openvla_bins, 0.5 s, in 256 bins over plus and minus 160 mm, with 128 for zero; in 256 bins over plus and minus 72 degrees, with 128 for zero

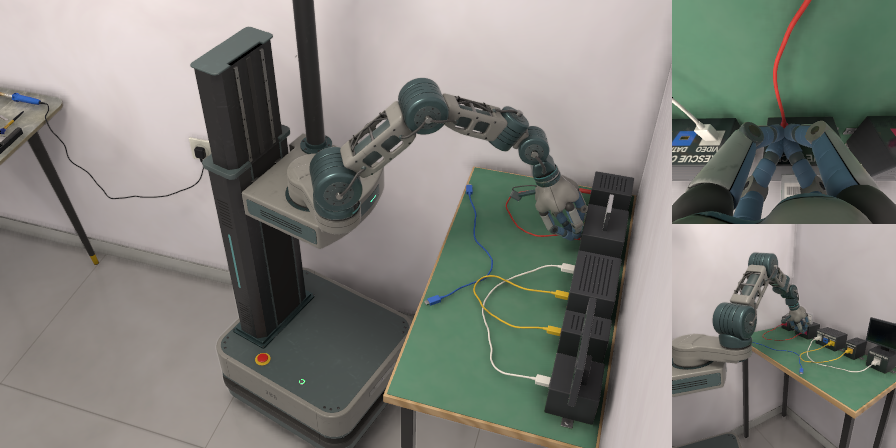R 578 16 1930, 49 75 44, 82 -56 6, 0, tips 0 -11 159, 12 0 159, 0 8 158, -9 0 159. Camera 1401, -6 -74 -67

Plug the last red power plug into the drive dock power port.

132 129 126 123 136 120 0 128 128 128 128 128 128 128 128 128 128 128 128
